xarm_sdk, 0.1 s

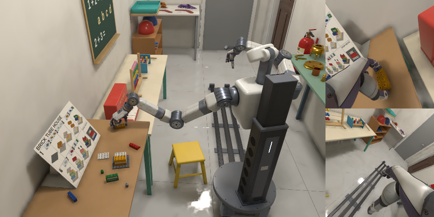R 564 -26 234, 0 0 -100, 100 0 0, 96, tips 15 -12 123, 21 106 124, 4 106 125, -13 107 122, -28 104 102. L 239 854 22, 0 0 -100, 6 -100 0, 67, tips 15 -5 124, 23 -88 125, 6 -87 125, -10 -40 66, -22 -39 59. Base. Camera -1167 780 1076, 82 -13 -56, -17 -99 -2
right.set_servo_cartesian([563.6, -25.7, 234.1, -180.0, 0.0, 90.0])
right.set_gripper_position(850)
right.move_thumb(14.9, -12.0, 123.1)
right.move_index(21.1, 105.6, 124.2)
right.move_middle(3.9, 106.3, 125.3)
right.move_ring(-12.5, 106.7, 121.6)
right.move_little(-28.1, 104.4, 102.2)
left.set_servo_cartesian([238.7, 853.6, 21.7, -179.8, 0.2, 3.5])
left.set_gripper_position(594)
left.move_thumb(14.9, -5.4, 124.3)
left.move_index(23.4, -87.7, 125.3)
left.move_middle(6.0, -87.5, 125.3)
left.move_ring(-10.1, -40.0, 65.9)
left.move_little(-21.7, -39.0, 59.4)
base.move(0.0, 0.0, 0.0)

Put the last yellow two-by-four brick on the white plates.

left.set_servo_cartesian([238.5, 853.4, 22.2, -179.8, 0.2, 3.5])
left.set_gripper_position(519)
left.move_thumb(14.9, -10.4, 124.3)
left.move_index(23.4, -82.6, 125.3)
left.move_middle(6.0, -82.5, 125.3)
left.move_ring(-10.1, -40.0, 65.8)
left.move_little(-21.4, -38.9, 59.5)
base.move(-0.1, 0.0, 0.0)
